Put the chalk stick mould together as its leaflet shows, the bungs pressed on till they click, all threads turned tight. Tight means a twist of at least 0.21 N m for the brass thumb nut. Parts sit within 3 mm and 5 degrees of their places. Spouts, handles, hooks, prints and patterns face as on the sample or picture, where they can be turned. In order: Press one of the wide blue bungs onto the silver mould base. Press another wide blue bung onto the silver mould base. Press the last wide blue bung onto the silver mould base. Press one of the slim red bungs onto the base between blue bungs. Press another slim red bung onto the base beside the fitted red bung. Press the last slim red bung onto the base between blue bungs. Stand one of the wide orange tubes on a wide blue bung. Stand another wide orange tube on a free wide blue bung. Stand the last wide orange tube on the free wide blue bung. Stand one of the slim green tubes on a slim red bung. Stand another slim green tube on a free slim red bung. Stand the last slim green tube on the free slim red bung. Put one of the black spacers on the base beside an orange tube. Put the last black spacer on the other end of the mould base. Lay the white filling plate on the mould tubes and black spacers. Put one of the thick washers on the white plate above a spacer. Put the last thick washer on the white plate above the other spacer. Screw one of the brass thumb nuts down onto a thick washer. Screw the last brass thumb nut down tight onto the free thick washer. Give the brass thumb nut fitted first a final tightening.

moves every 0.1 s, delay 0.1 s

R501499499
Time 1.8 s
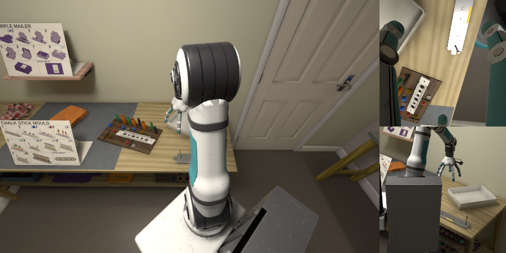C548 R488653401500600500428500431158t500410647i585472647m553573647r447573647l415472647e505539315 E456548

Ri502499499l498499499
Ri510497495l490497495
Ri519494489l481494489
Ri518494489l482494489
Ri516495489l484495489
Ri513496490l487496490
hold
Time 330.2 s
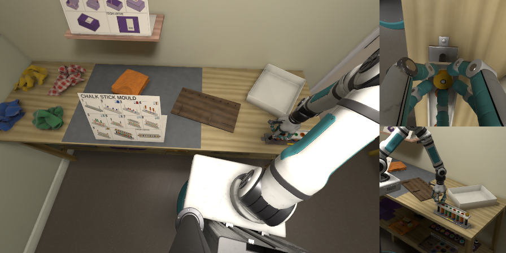C564 R620700338500600500575500566030t500477646i521493647m513518647r486519646l478493646e586550298 E512564

Rt500504500i495501500m499498500r502497500l504502500
Rt500499500i499500499m500500499r502496500l504502500
R499500499500505500500t500501500i497501499m499498499r500499500l501500500
R500500499500514500500t500507496i489503494m493490494r505492495l509502495
R499500499500522500500t500513494i481506490m489484491r510486491l516505491
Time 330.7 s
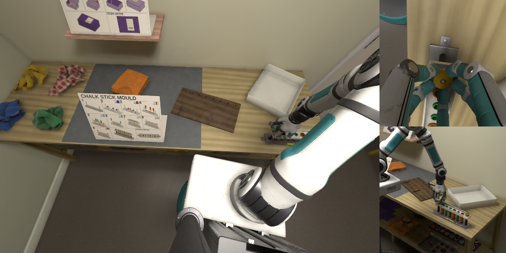C564 R620700338500600500577500563027t500478647i520493647m513518647r487518647l480494647e585550298 E512564

R499499499500525500500i481507489m488485490r510485490l517505490
R500499499500526500500t500512494i482509489r509484490l518503490
R500499499501526500500t500513493i481512487m485485488r509481488l521501488
R500499499501526500500t500514493i479515486m482485487r509479487l523499487
R500499499500526500500t500515492i479518485m479485486r508478487l524497487
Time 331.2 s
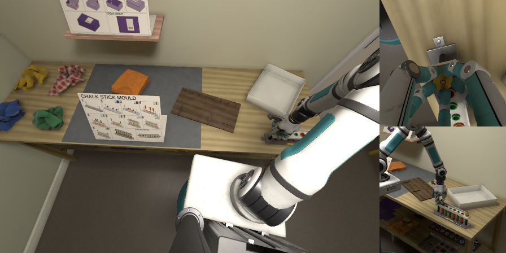C564 R620700338500600500597500523023t500481646i516489646m515512646r492518645l481500645e586550298 E512564

R500498500500526500500i480520485m477487486r506477487l524494487
R500498500500526500500i482523484m475489485r503476487l524490487
R500498499500522500500t500515491i483525484m473490485r501475487l525486487
R500498498500512500500i484526485m473493486r500474487l527482487
Ri483520486m474496488l529481486
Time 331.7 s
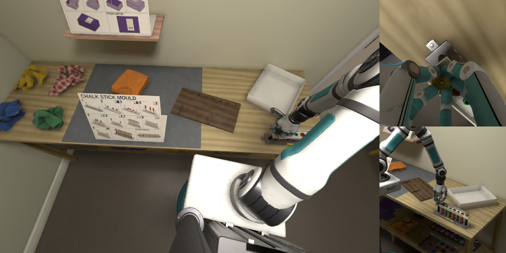C564 R620700339500600500599500484021t500481646i515492646m515508644r494519645l479504645e586550298 E512564

Ri484520486m474497489
Rr500474487
Rt500509495i490511493m487496494r504487494l518492493
Rt500501500i499501500m499500500r500499500l502499500
R498497497t500499500i500499500m500501500r500501500l499500500
Rm500501500l499499500
Rt500499499i500501499m499501499r498500499l499498500
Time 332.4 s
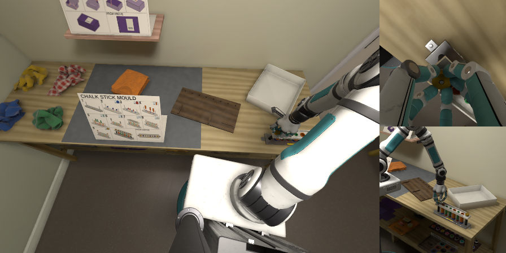C564 R620700338500600500598500481025t500479647i517491647m517508645r494520646l477505646e585550298 E512564

Ri500501499m499501499l499498500
Rt500496500i503500499m500504499r496503500l496498500
R500496498t500495501i507500499m501509501r493503501l497494501
R500488498i509500499m499512501r492503501l498492500
R501478500t500498500i506500500m498511502r495500501l500492501
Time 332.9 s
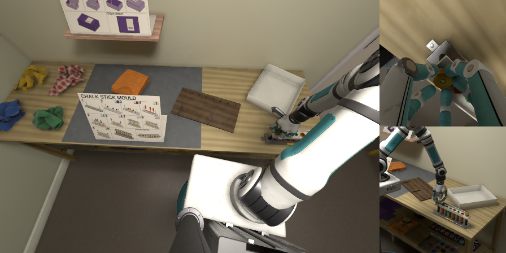C564 R620699338500600500598500480032t500475647i521491646m518514645r489522646l474500646e584549297 E512564

R502468503i502500501m498506501l500494500
R504462505m499502501
R506460506l500498500
R505466504r499499500
R502481502
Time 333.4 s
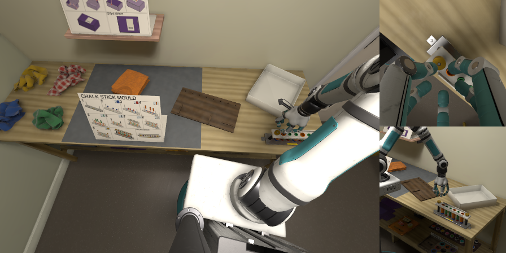C564 R622683340500600500598500480037t500474646i525491647m516522647r485522646l475493646e579543290 E512564

hold
hold
hold
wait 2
R501500498
R501501498
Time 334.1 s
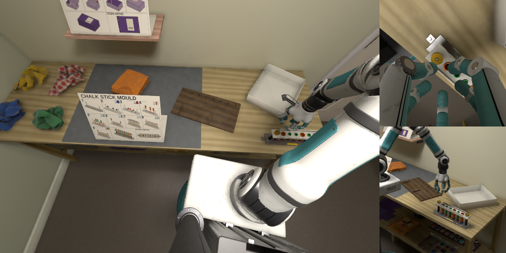C564 R622678341500600500598500480037t500474646i525491647m516522647r484521646l475492646e577541288 E512564

hold
hold
hold
hold
hold
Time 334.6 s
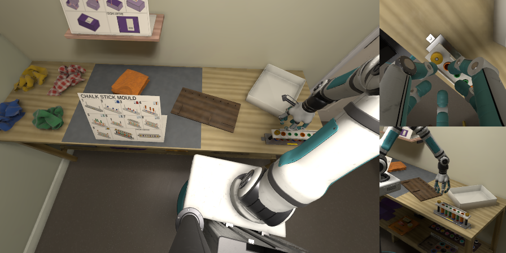C564 R622679341500600500598500480037t500474646i525491647m516522647r484521646l475492646e577541288 E512564

hold
hold
hold
hold
hold
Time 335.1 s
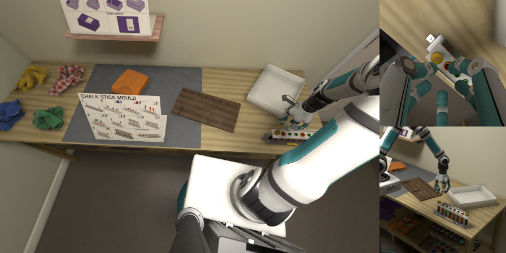C564 R622679341500600500598500480037t500474646i525491647m516522647r484521646l475492646e577541288 E512564

done
